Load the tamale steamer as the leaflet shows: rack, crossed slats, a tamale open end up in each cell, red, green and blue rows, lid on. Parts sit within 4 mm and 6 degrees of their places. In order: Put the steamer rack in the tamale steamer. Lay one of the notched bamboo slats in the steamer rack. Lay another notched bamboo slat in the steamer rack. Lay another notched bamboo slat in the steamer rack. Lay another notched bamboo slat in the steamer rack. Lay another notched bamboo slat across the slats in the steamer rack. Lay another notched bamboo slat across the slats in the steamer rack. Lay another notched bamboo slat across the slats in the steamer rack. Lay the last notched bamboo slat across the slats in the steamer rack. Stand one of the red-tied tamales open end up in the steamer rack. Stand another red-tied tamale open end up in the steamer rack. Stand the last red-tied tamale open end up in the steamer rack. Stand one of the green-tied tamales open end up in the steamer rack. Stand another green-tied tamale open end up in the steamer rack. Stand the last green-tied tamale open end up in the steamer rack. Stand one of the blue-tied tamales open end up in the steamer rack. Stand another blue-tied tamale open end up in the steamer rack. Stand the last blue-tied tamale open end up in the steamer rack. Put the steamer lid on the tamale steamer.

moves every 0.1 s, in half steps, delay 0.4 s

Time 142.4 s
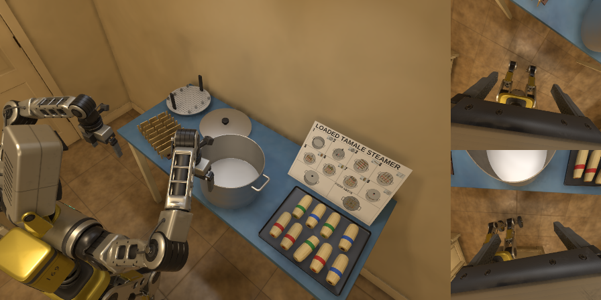C550 R475688368500600500591500458110e466656300 L388690406500600500591500458110e320654419

hold
R500494500 L500494500
R500482500e500482500 L500482500e500482500
R500464500e500464500 L500464500e500464500
R500452500e500454500 L500452500e500454498
R500450500e498454502 L500450500e502456498
R500454500e498456502 L500454500e500458498
R500460500e500460500 L500460500e500460500
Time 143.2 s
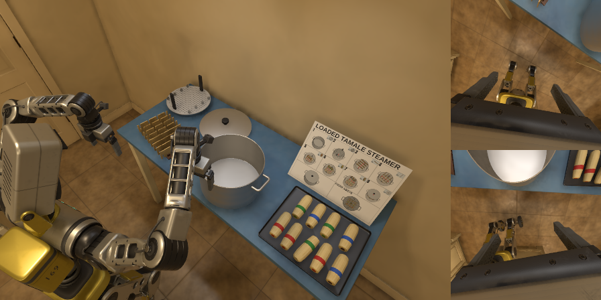C550 R475684368500600500591500458110e466652300 L388686406500600500591500458110e320651419

R500464500e502462498 L500466500e500460502
R500476500e505468497 L500476500e497466504
hold
hold
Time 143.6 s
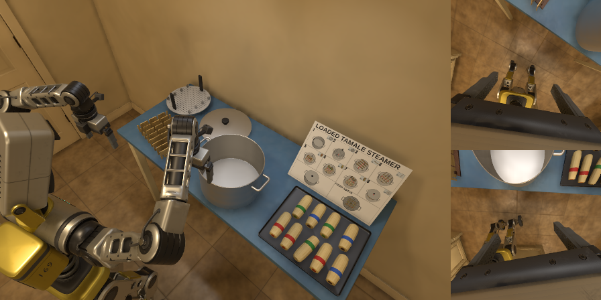C550 R475674368500600500591500458110e466643300 L388676406500600500591500458110e320641418

hold
hold
hold
B500500498
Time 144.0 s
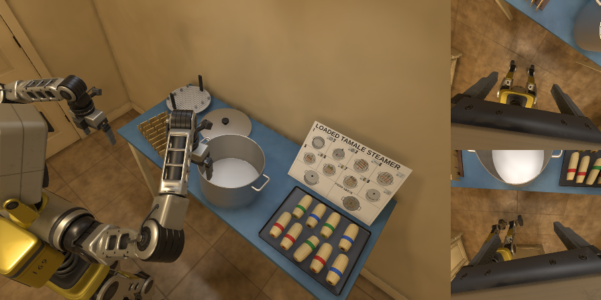C550 R475671368500600500591500458110e467639300 L388673406500600500591500458110e320637419

B500500491
B500500479
B500500467
L502500498 B500500455
R500500498 B500500445
